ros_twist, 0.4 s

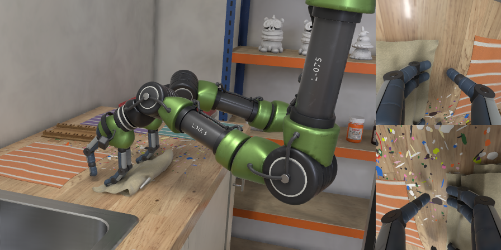R 548 -78 932, 29 0 -96, -96 -1 -29, 28, tips 0 -23 145, 12 22 146, -12 22 146. L 552 90 933, 30 0 -96, 96 1 30, 28, tips 0 23 146, 12 -21 147, -12 -23 146. Base. Camera 86 950 1330, 28 -92 -27, -95 -30 5

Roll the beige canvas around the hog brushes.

right_twist: {linear: {x: 0.039, y: 0.001, z: 0.002}, angular: {x: 0.00, y: 0.00, z: 0.00}}
right_gripper: {position: 0.029}
right_thumb: {thumb_x: 0.000, thumb_y: 0.000, thumb_z: 0.000}
right_index: {index_x: 0.000, index_y: 0.003, index_z: 0.001}
right_middle: {middle_x: 0.000, middle_y: 0.000, middle_z: 0.000}
left_twist: {linear: {x: 0.038, y: 0.001, z: 0.000}, angular: {x: 0.00, y: 0.00, z: 0.00}}
left_gripper: {position: 0.028}
left_thumb: {thumb_x: 0.000, thumb_y: 0.000, thumb_z: 0.000}
left_index: {index_x: 0.000, index_y: -0.003, index_z: 0.000}
left_middle: {middle_x: 0.000, middle_y: 0.000, middle_z: 0.000}
cmd_vel: {linear: {x: 0.000, y: 0.000}, angular: {z: 0.000}}
